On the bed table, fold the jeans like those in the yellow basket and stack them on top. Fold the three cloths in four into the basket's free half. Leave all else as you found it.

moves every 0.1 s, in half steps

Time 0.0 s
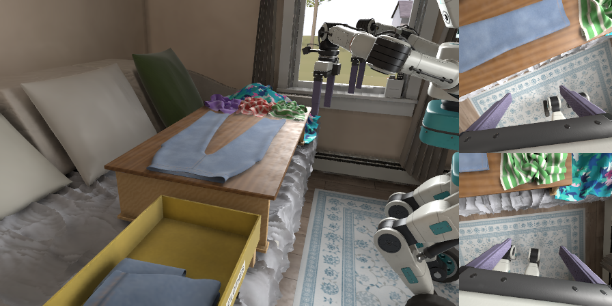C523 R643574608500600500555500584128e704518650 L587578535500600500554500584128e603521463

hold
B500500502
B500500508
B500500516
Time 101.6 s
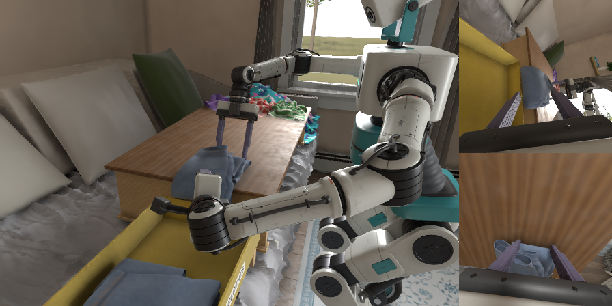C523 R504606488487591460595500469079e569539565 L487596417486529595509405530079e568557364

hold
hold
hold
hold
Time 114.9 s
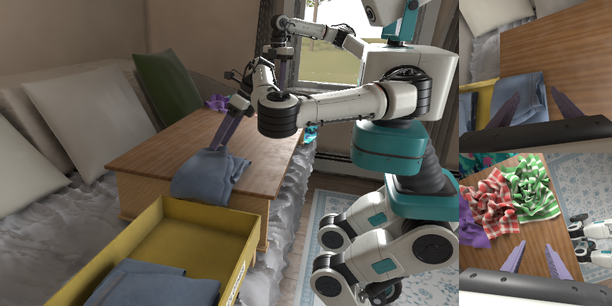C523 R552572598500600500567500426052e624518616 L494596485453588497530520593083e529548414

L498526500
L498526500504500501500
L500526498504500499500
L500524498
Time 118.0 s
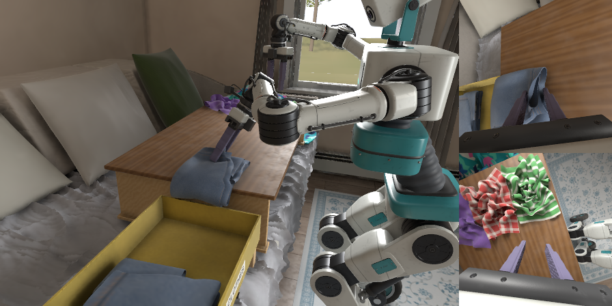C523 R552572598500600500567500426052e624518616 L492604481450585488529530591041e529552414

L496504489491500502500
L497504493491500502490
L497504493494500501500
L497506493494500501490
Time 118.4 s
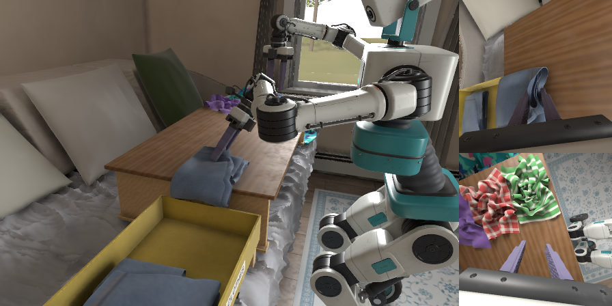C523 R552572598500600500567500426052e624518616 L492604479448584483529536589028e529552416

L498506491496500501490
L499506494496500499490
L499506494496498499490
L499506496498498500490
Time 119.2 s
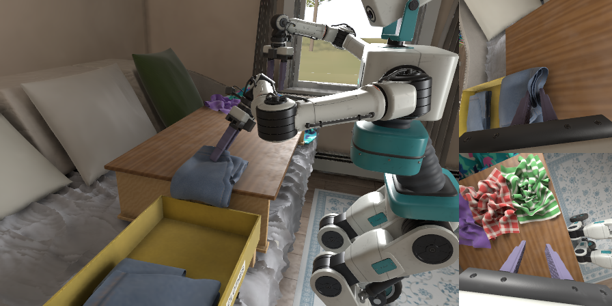C523 R552572598500600500567500426052e624518616 L491604478447583481528539588021e528551416

hold
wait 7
L498496498
L498486498
L498478498e497478495
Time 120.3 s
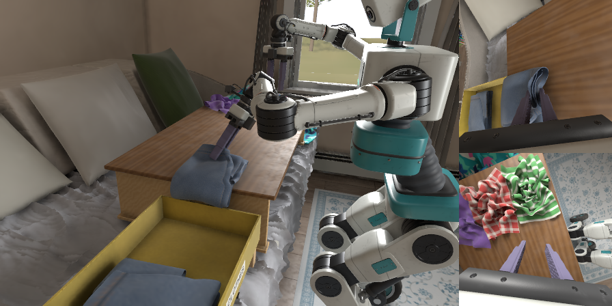C523 R552572598500600500567500426052e624518616 L491602478448583480528539588020e528551416

L500472498e496466499
L500466498504500499500e499472494
L500464498507500497500e501476484
L500460498509500498500e503470484
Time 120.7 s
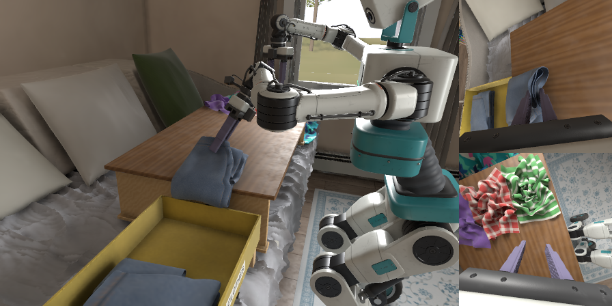C523 R552572598500600500567500426052e624519616 L491595477449584483529535589020e528545414

Re500496500 L500456498509500498500e503462482
L500454498509500498500e504468480
L501456496509500498500e505478485
L499452496509500498500
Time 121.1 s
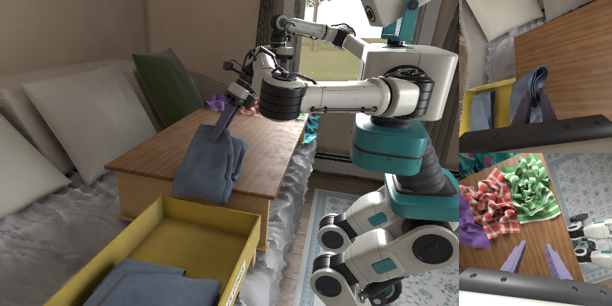C523 R552572598500600500567500426052e624518616 L491585476450586489530529591020e529538410

L499456494507500495500
L499456494509498496500
L501456494509500498500
L501456494509500498500
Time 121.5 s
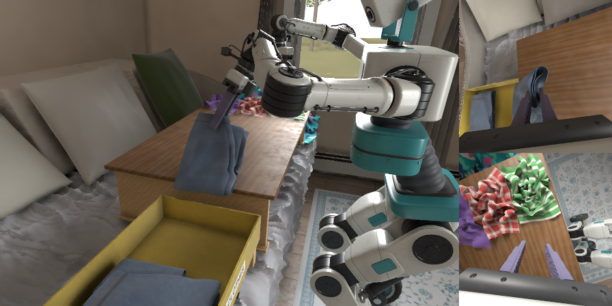C523 R552572598500600500567500426052e624518616 L491575475452588495530522593020e530534407

L501458492509500498500
L502460490511500498500
L502458490511500498500
L502458490509500496500
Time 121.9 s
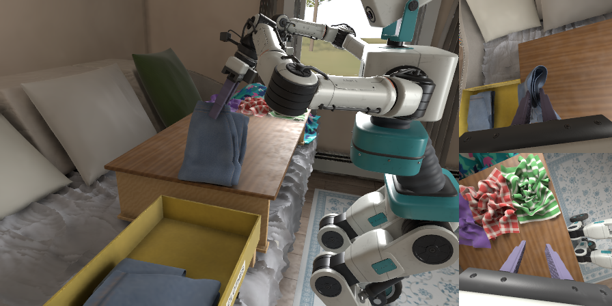C523 R552572598500600500567500426052e624518616 L492566473454589501531514594020e532532402

L502460490509500496500
L502460488509500498500
L503462486509500498500
L501476492
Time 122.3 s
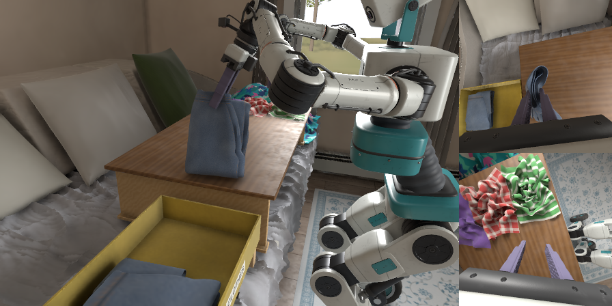C523 R552572598500600500567500426052e624518616 L492558470456590507531507595020e534530399

hold
hold
hold
hold
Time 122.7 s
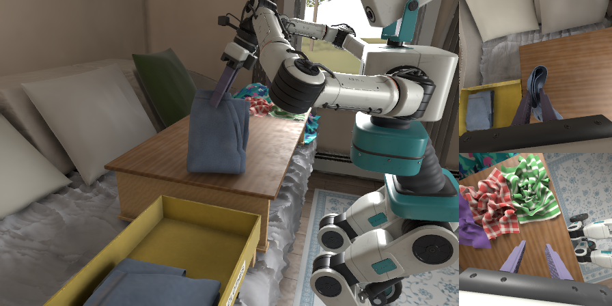C523 R552572598500600500567500426052e624518616 L492558470457590507531508595020e534530399

hold
hold
hold
hold
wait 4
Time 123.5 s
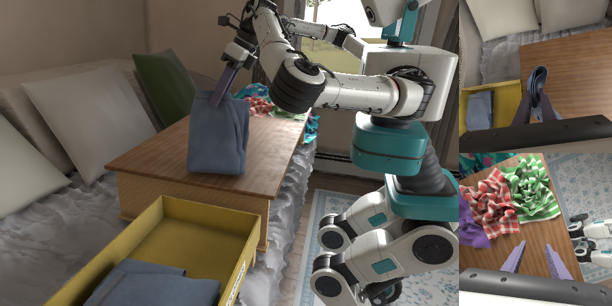C523 R552572598500600500567500426052e624518616 L492558470456590507531508595020e534530399

L500486498502500498500e508480491
L501472494504500499500e513468486
L500468488e511478486
L501474486504500499500e508490487
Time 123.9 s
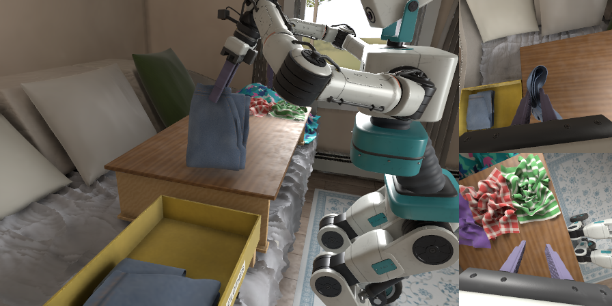C523 R552572598500600500567500426052e624518616 L492553469457590509531506595020e535525397

L499482482
L500488478502496500500
L497492471502486500500
L497496463502474500500
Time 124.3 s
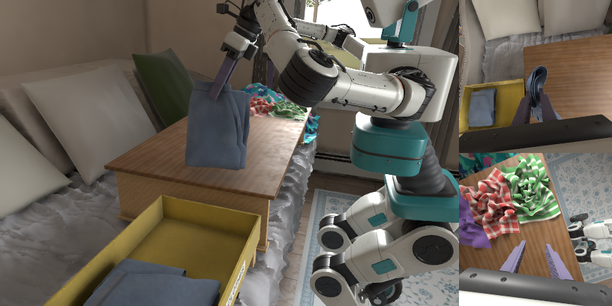C523 R552572598500600500567500426052e624519616 L492551464457590509526503596020e537525394

L495500450502468500500e517488475
L494502436502468500500e525484466
L494500426502468498500
L493502419500468498500
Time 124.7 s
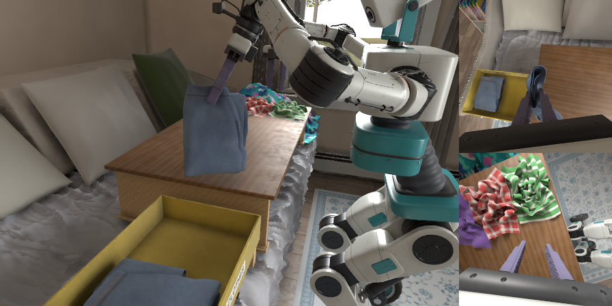C523 R552572598500600500567500426052e624518616 L490551450456590500502501600019e542524387

L492504413500470500500
L491504407500470500490
L491504407500468500500
L493504409500468500500
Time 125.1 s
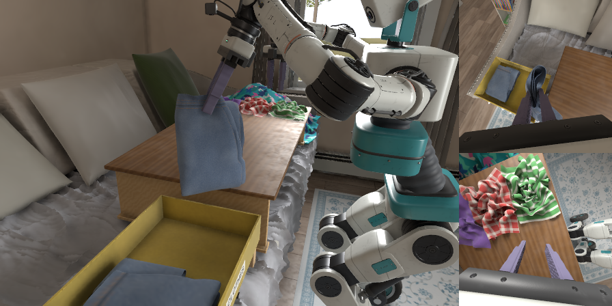C523 R552572598500600500567500426052e624518616 L488552430457590490478501598018e548527378

L494504413500468500500
L493504415500468500500
L493504417500466500500
L495504420500464500500e522502480
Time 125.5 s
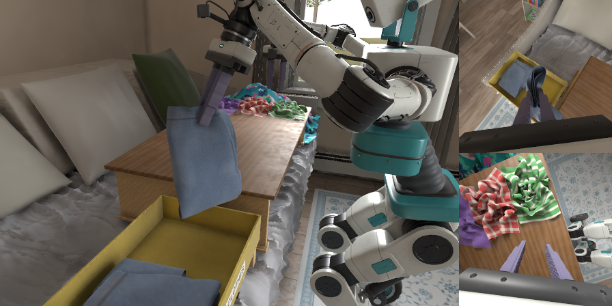C523 R552572598500600500567500426052e624518616 L487554411461590481455500589016e553530373

L497506418498464502500
L498506414498464502500
L496510412500464500500
L496510414500464500500
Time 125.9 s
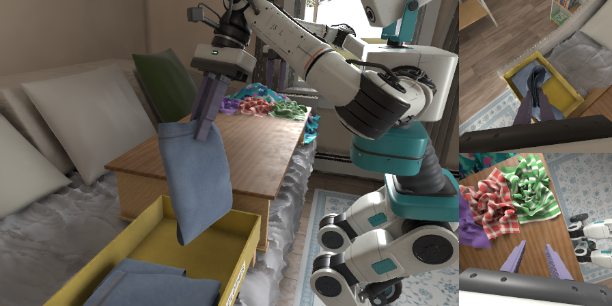C523 R552572598500600500567500426052e624518616 L486556392468590471432499573016e557531369

L497510418498464500500
L499512420498464500500
L499514427498464500500
L500514435498464500500
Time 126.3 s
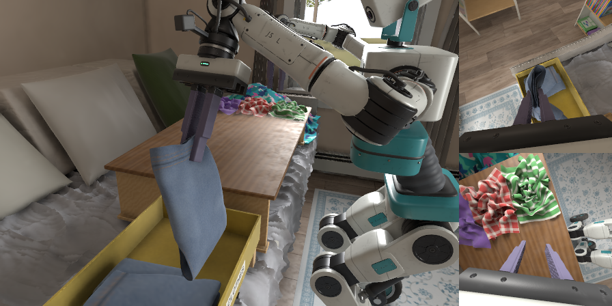C523 R552572598500600500567500426052e624518616 L485559375478590463414500552016e559533368

L500516445498464502500
L500516455498466502500
L501518464498478498500
L502522470
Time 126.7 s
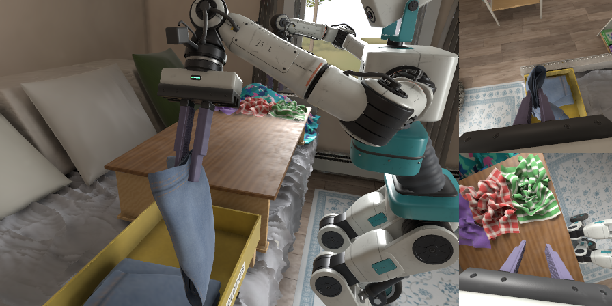C523 R552572598500600500567500426052e624518616 L485563364487590458405501531016e558533368

L501524474498500498500
L502528478499500496500
L501532484499500496500
L502530488499500496500
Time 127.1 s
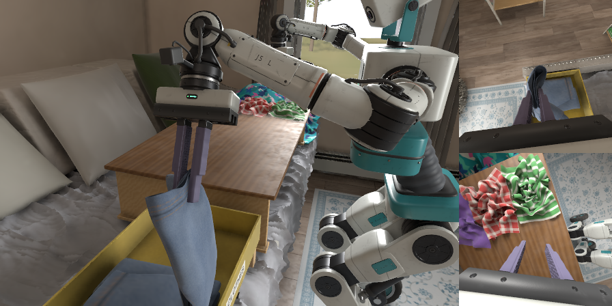C523 R552572598500600500567500426052e624518616 L486570359490590457405504530016e560535367

L501516494
hold
L502498502
hold
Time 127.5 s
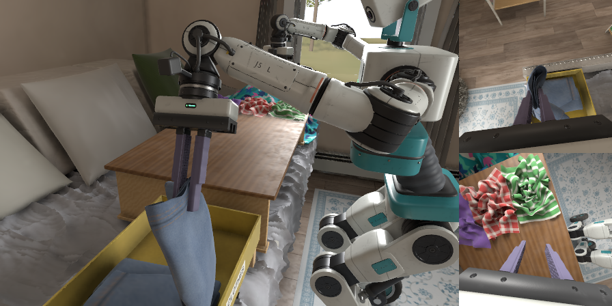C523 R552572598500600500567500426052e624518616 L486572358491590457405505531016e560536366

hold
hold
hold
L500498500
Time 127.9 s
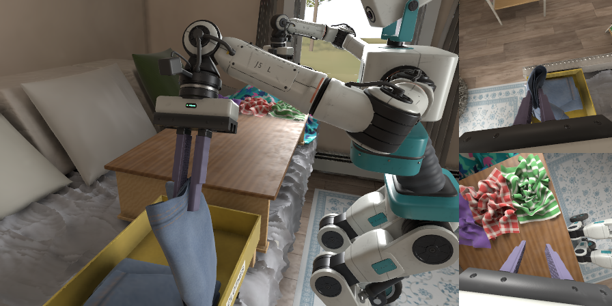C523 R552572598500600500567500426052e624518616 L486572358491590457405505531015e560536366

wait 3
L500500500
L500508500499500496500e497494504
L498516502497500493500e495494505
L495520503497500493500
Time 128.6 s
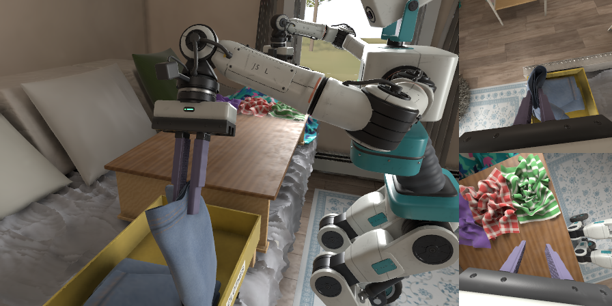C523 R552572598500600500567500426052e624518616 L485574358493590456405507531015e559535367

L493522503498500491500
L487522506
L478522508499500496500
L470524511
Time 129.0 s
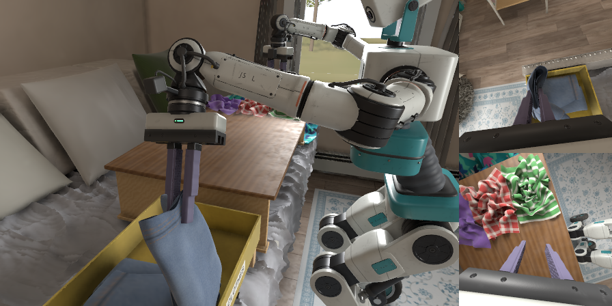C523 R552572598500600500567500426052e624518616 L482579359497589455406512531015e555535370

L461524513498500498500
L459526515498500498500
L459526515498500498500
L461530513500500502500
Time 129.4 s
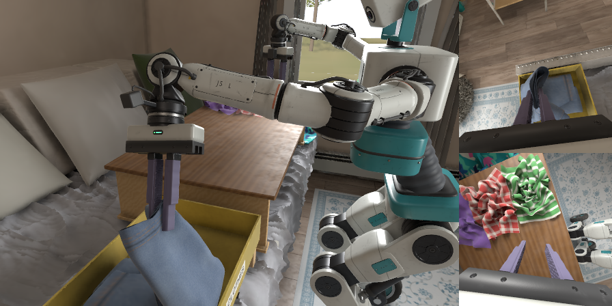C523 R552572598500600500567500426052e624518616 L473585362499589454406514530015e547536378

L459532513501500506500
L459534513502500509500
L459536515502500509500
L461538515503500507500
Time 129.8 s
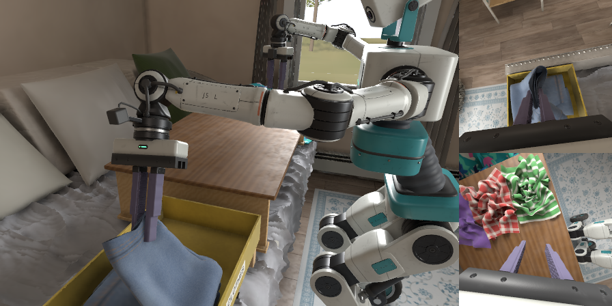C523 R552572598500600500567500426052e624518616 L464593365495589456405509530015e542538383

L463536513503502507500
L467534512502502509500
L472534511502500511500
L472532509502500511500e492506509
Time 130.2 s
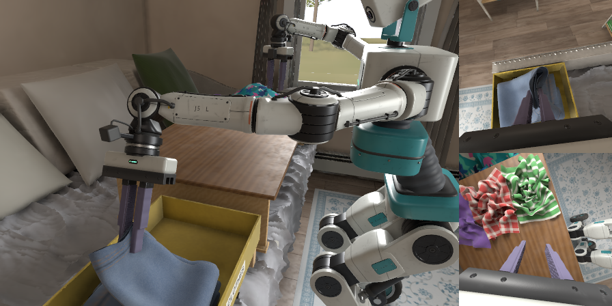C523 R552572598500600500567500426052e624518616 L457601367489590457405503531015e539542388

L474532509502500509500
L474530509504500509500
L476532508504500509500
L478534508504500511500
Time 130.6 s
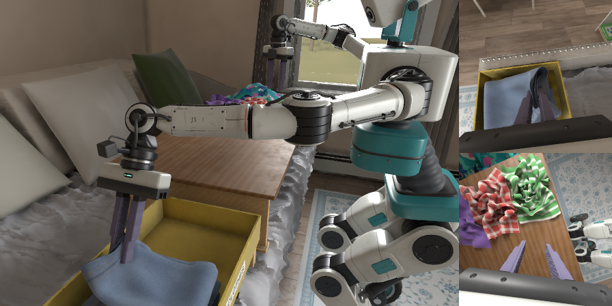C523 R552572598500600500567500426052e624518616 L451609369484590459405497531015e537544391

L478534508502500511500
L480532507502500509500
L482530507502500509500
L489520504503500507500
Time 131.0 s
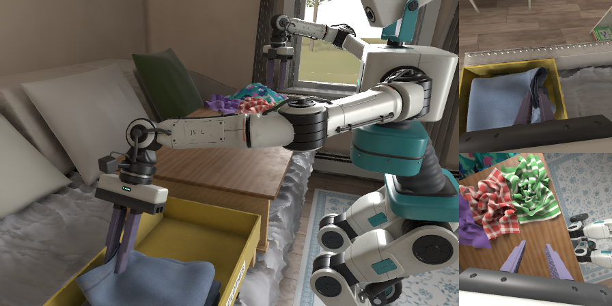C523 R552572598500600500567500426052e624518616 L447616371478589461405490530015e537547392

hold
hold
hold
L493502503500502502500
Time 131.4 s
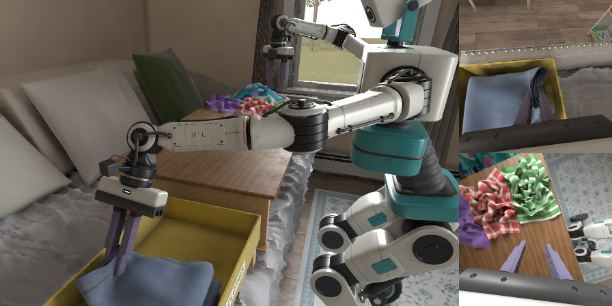C523 R552572598500600500567500426052e624518616 L447617371477589461405488530015e537548392

L489502504501502504515
L487500504
L487500502501500504530
L489500504501500504500
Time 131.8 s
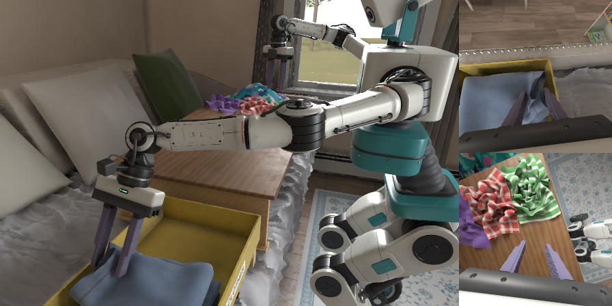C523 R552572598500600500567500426052e624518616 L444617372474589462406486531045e536548393

L494498501501500504500
L495492503501500504500
L497482506501500504500
L498470512503500505500
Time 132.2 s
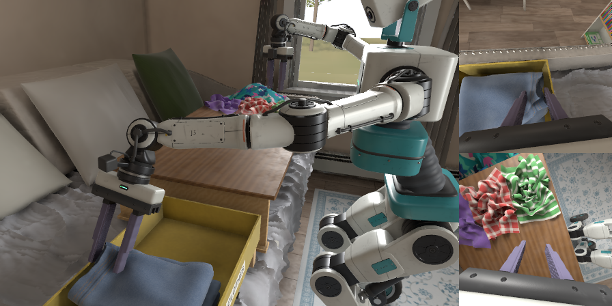C523 R552572598500600500567500426052e624518616 L443614373471588463407482531045e537547392

L499462514503500505500
L501456514501500504500
L503454517502502502500
L508456520501510496500
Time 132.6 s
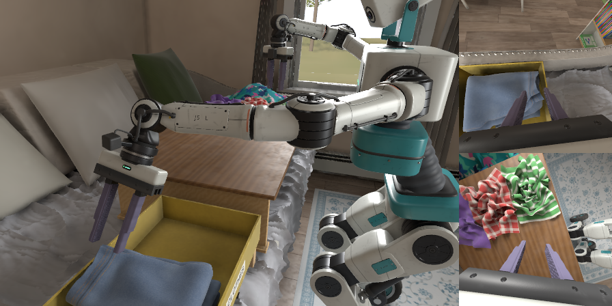C523 R552572598500600500567500426052e624518616 L444604376468588465408480532045e539544388

L516458521500518488500
Re502500500 L528458526501522484500e506474489
L537458529503524482500
L547456531503524482500
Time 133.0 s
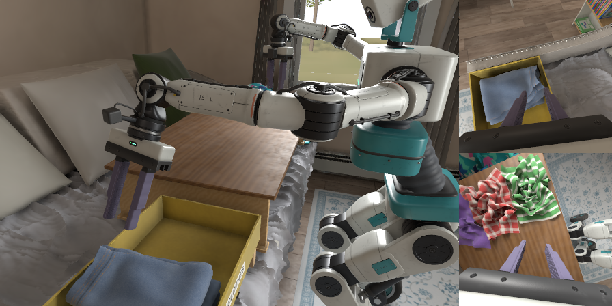C523 R552572598500600500567500426052e624518616 L450594383473592471413490548045e541539385

L553456534501524482500
L560454540501522484500
L560456538501520484500
L540472524502514488500
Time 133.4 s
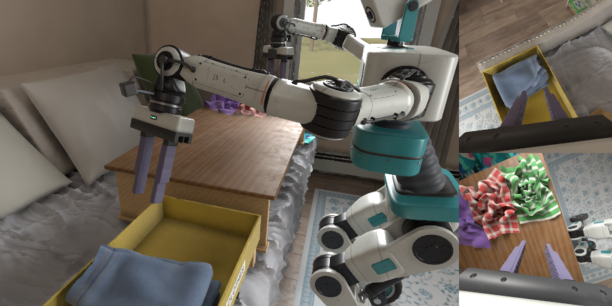C523 R552572598500600500567500426052e624518616 L463585390479595475421499562045e545536380

hold
hold
hold
R492512511500486500493 L508494514500500498500
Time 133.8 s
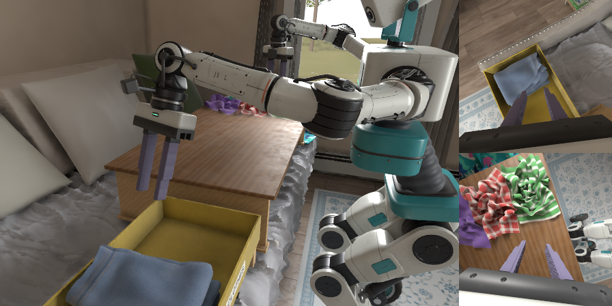C523 R552572599500600500568500427052e624518616 L464584391481595476422500562045e545536380

R481522523500472500487 L518486526503502496500
R477526526500466500500 L521484530503504496500
R479524525500466500482 L521486528503504496497
R479524523500466500500 L519486528503504496500
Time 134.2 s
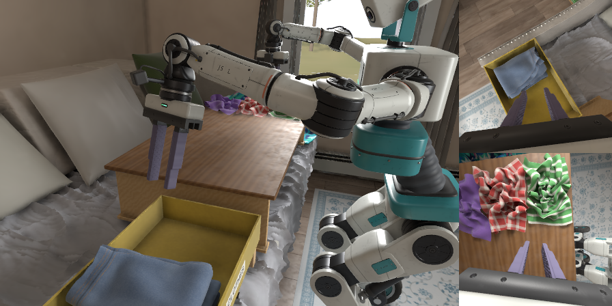C523 R547578604501600500584499446034e621521616 L468581398482596479424500564043e545535380

R479526523502466500494 L519488528505504497500
R482526521502468500500 L519490530505504497500
R484524519500468500495 L519490528503504496500e500488502
R484526519500466502500 L519492530503506496500
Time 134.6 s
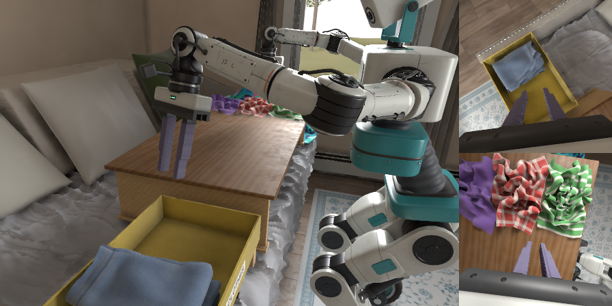C523 R543583609501600500595499470022e617523615 L472579404484597482426500567042e546534380

R484526519500466502494 L519492530505504497500
R487524516500466500500 L519494530505504495500
R489524514502466500494 L517496530503504494500
R489526514502468500500 L517496530503504496500
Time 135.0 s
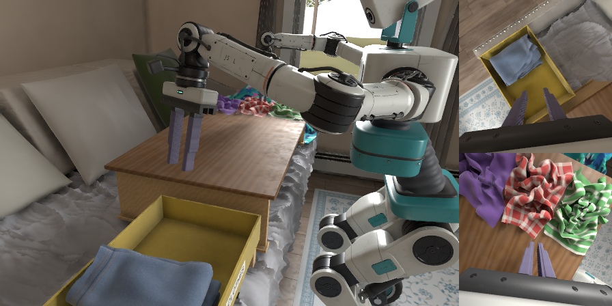C523 R540589612500600500600500495010e615526615 L476577411486598485428501569042e545533380

R492526513500468500497e494504499 L519496530503504496497
R494524511500466500500 L517498530503504496500
R494524509500468502500 L517500530505504497500
R497526507500476500500 L517502530505504497500
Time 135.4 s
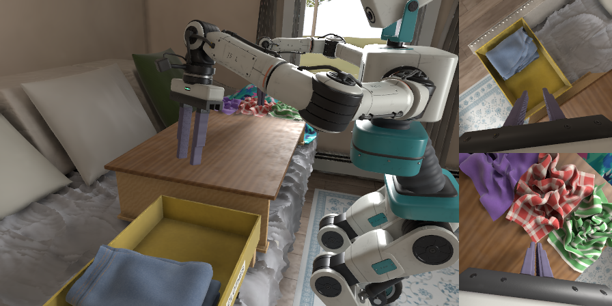C523 R539595615500600500598500520005e614528615 L480577417488598488430500572039e545533381

R497526507500484500500 L517502530502504498500
R497526507500488500500 L516502532500506498500
R499524508500490500495 L517504530501506496497
R499526506500490500500 L517506530503504496500
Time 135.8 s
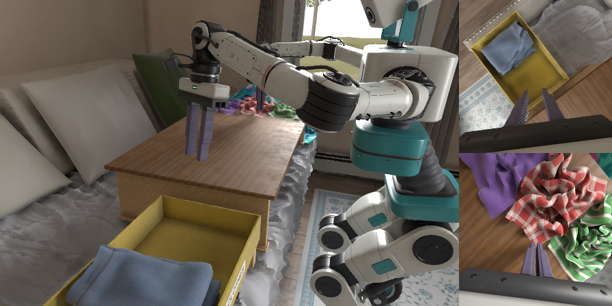C523 R539600616501600500596500529005e613530615 L484578424489599489433501574036e544533382

R497526504500488500500 L515508529502504498500
R497526504502488502500 L515508531502504498500
R499524504502490502500 L515508529502504498500
R502514502500494500500 L509504518
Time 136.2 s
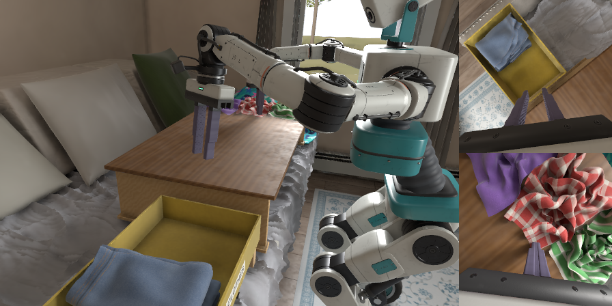C523 R538606617500600501593500537000e613533615 L487579430489599490435500576036e543534383

hold
hold
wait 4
R500502500
hold
